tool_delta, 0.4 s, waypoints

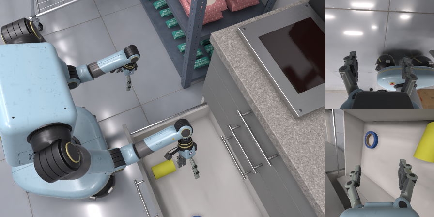R 120 1254 224, 15 76 -63, -53 60 60, 92. L -217 1332 736, -29 95 -12, 40 0 -92, 104. Camera 1443, 0 92 39, 100 0 0

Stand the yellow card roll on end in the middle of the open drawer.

R471592518464522499500 L500500500500500500500
